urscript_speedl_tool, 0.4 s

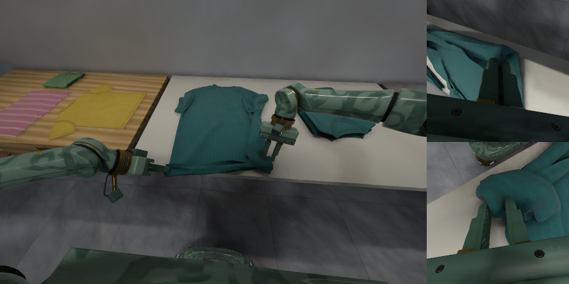R 203 442 283, -14 90 -40, -94 0 33, 20. L -165 433 227, 61 75 25, -78 50 38, 3. Base. Camera 487, 0 78 62, 100 0 0

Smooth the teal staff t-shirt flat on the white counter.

speedl(in_tool([0.005, -0.008, -0.080, -0.03, -0.01, -0.01]), a=5) # right
rq_move(195) # right
speedl(in_tool([0.000, 0.000, 0.000, 0.00, 0.00, 0.00]), a=5) # left
rq_move(255) # left
set_base([0.000, 0.000, 0.000])
